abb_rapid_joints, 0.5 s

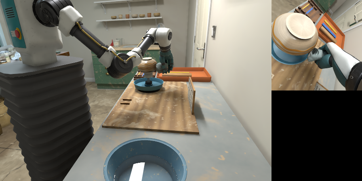R joints 24 33 94 40 -93 -23, 494 -408 137, -16 -15 -98, 89 41 -20, 0, tips 15 47 121, 22 59 125, 4 55 125, -13 51 122, -28 54 109. Torso joints 449. Base. Camera -405 -890 412, 73 58 -36, 60 -80 -5
MoveAbsJ [24.2,33.2,93.8,40.3,-92.6,-22.5], vmax, fine, tool0;
g_MoveTo 0.0;
Set_thumb [14.9,47.1,120.6];
Set_index [22.4,59.3,125.4];
Set_middle [3.7,55.4,124.9];
Set_ring [-12.7,51.4,121.9];
Set_little [-27.9,53.7,109.3];
Set_torso [448.7];
Set_base [0.0,0.0,0.0];

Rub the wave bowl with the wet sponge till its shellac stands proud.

MoveAbsJ [35.7,22.3,88.1,30.9,-97.4,-42.0], vmax, fine, tool0;
Set_thumb [18.8,65.4,111.2];
Set_index [20.0,42.9,119.1];
Set_middle [4.4,48.0,121.2];
Set_base [0.1,0.0,0.0];
